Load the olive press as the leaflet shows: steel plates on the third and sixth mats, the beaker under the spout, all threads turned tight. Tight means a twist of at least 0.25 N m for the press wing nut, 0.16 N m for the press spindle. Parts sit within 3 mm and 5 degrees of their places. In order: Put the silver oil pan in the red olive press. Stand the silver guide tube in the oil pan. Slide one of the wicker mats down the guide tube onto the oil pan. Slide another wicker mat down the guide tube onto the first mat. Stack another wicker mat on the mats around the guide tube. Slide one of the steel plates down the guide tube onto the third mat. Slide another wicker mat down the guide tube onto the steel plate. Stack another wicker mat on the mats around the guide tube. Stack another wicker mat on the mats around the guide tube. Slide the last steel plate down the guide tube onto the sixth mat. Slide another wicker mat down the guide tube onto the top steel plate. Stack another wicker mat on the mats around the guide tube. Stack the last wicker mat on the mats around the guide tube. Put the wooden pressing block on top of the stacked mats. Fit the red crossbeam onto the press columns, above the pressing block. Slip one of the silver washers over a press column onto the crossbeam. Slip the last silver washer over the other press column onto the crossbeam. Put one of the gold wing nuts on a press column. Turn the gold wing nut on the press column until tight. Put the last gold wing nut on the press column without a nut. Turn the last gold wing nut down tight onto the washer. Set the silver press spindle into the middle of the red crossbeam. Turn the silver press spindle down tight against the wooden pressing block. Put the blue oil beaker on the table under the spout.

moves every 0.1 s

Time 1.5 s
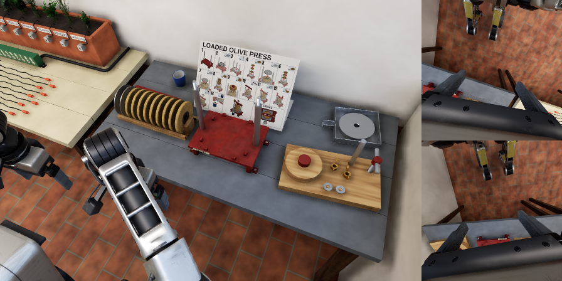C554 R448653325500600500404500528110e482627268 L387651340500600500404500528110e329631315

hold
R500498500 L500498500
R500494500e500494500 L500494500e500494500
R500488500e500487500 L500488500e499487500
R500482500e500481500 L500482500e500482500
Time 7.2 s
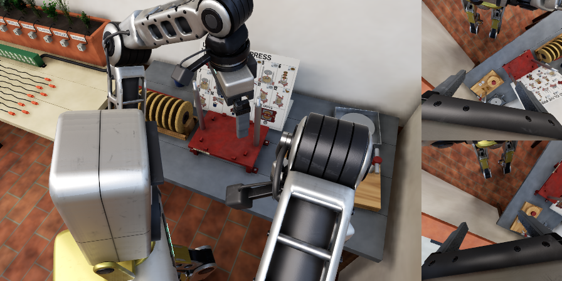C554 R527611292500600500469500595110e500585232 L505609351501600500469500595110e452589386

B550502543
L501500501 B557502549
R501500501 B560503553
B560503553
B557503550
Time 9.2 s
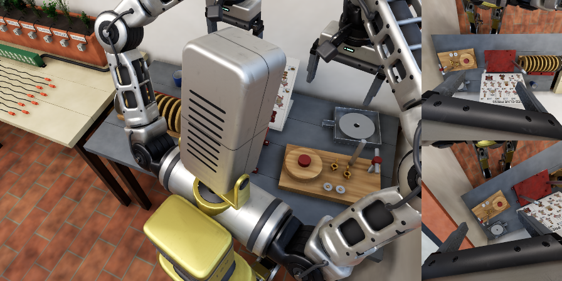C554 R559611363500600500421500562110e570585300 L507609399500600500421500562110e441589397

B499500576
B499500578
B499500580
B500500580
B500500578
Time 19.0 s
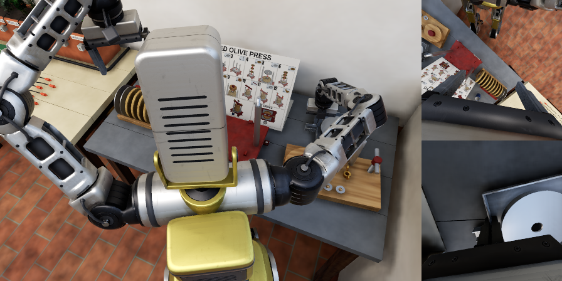C554 R591747447500600501597500475004e595656384 L444609390500600500400500491110e399588345

R488500497499500500509e502505498
R496500498e500501500
hold
hold
hold
R500487500
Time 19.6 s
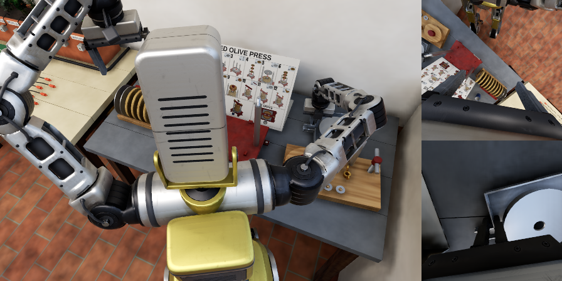C554 R589747447500600500597500475012e595657384 L444609390500600500400500491110e399588345

R500474500
R501471500
R503478499
R513487495
R526495490500500500500
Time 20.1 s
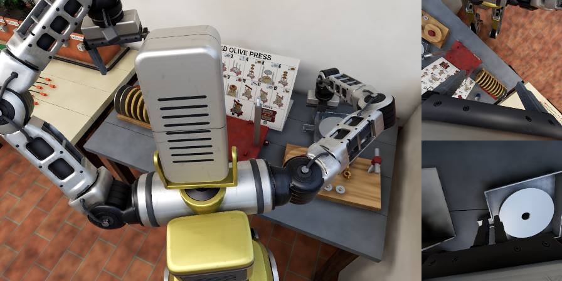C554 R592735446500600500597500475012e599652380 L444609390500600500400500491110e399588345

R538499486501499500500
R545500483
R547500482
R546501483
R543501484
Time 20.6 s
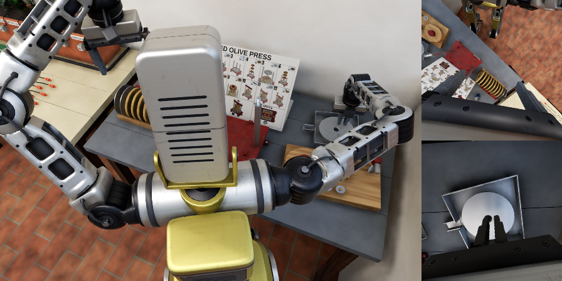C554 R615735436500600501597500476012e606653369 L444609390500600500400500491110e399588345

R539501485499500500500
R529501489
R519501493499501500500
R509500497
hold
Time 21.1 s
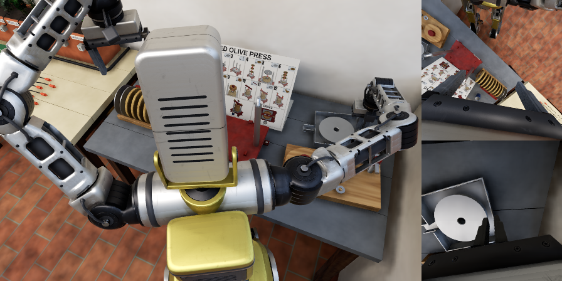C554 R629736430500600500597500475012e608654367 L444609390500600500400500491110e399588345

hold
hold
R500500500
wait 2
R502508501500498500500
R504515502500497500500
R503518502
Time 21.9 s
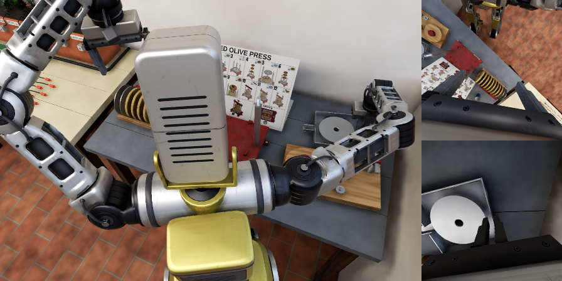C554 R629739431500600500597500477012e606656368 L444609390500600500400500491110e399588345

R501518501
R501518500
R501517499
R500510500
R500503500
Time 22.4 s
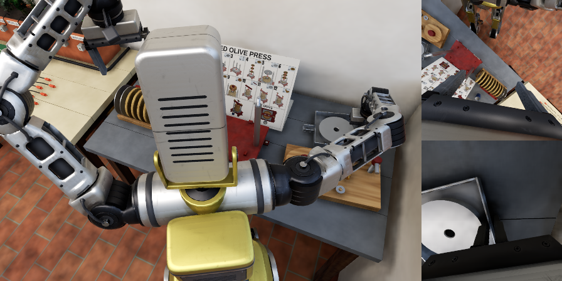C554 R630747431500600499597500477012e604660372 L444609390500600500400500491110e399588345

hold
R500501500500500500488
hold
R500501500
hold
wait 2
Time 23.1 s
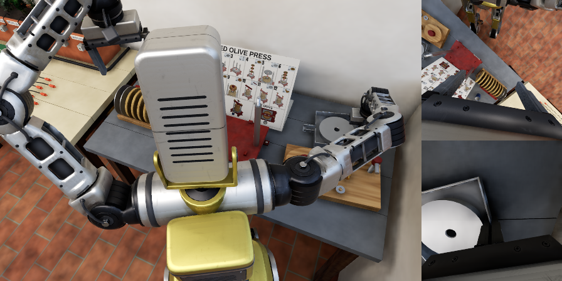C554 R630747431500600500597500477003e604660372 L444609390500600500400500491110e399588345

R500494500501499503500
R499488500502499506500
R497480501502500509500
R496476501502501511500
R497476501503501512500
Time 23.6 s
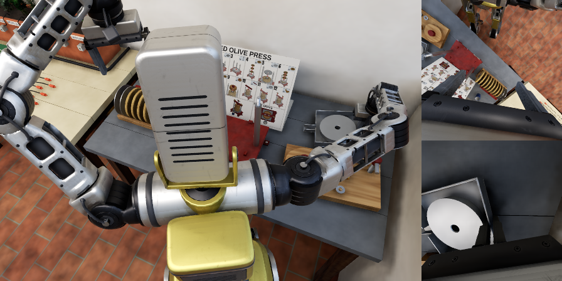C554 R629741431489599502597511478008e605659370 L444609390500600500400500491110e399588345

R498474501503500511500
R498478500502500509500
R498485499501500507500
R498493499501500505500
hold
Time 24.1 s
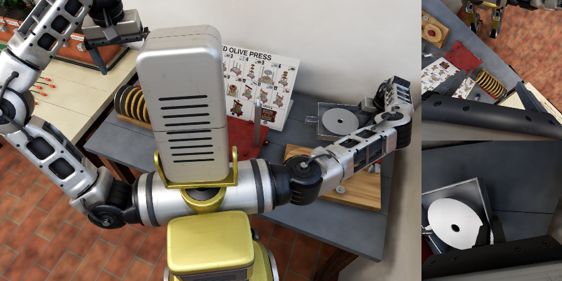C554 R629734431480598505596520479008e606658369 L444609390500600500400500491110e399588345

hold
R498496499500500504500
hold
hold
R499497499501500503500
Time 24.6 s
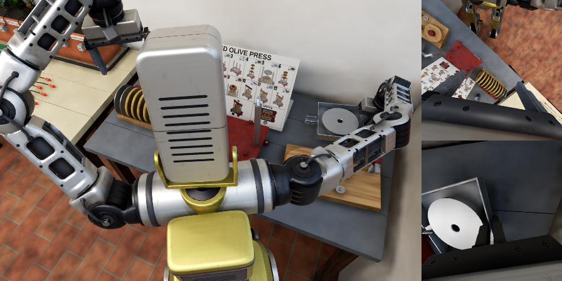C554 R629734431479598504595522479008e606658370 L444609390500600500400500491110e399588345

R499496499
hold
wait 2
R498496499
R497495498
hold
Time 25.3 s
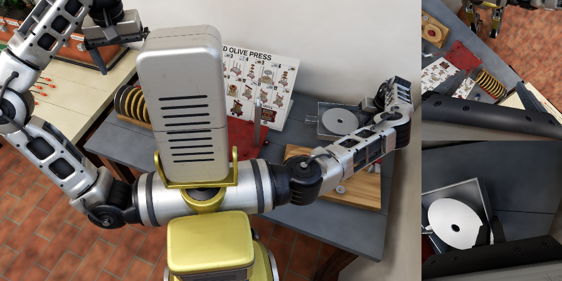C554 R629734431478598505595522479008e606658369 L444609390500600500400500491110e399588345

hold
hold
hold
R493486500501500503500
R487474501e507484488
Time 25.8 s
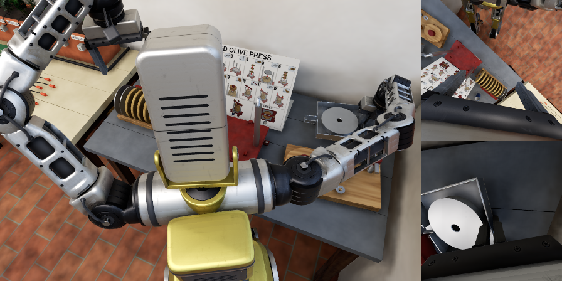C554 R627731431479598505595522479008e607657368 L445609390500600500400500491110e399588345

R482463502
R479458502
R477455503
R477455503
R476455503
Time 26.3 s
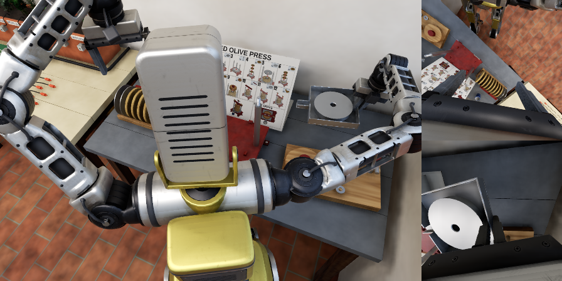C554 R616709433479598505595522479008e610649361 L444609390500600500400500491110e399588345

R476455502500499503500
R475455502501494503500
R473456503501488503500
R472458502501486503500
R471459502501486503500
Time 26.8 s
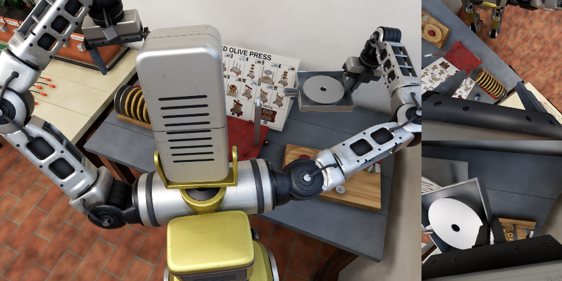C554 R602687435478597502597522496008e609644362 L444609390500600500400500491110e399588345

R469461502500485503500
R467462502500485503500e490484513
R465465502501485502500e489481514
R463467501501485502500e488483515
R461470501500485503500
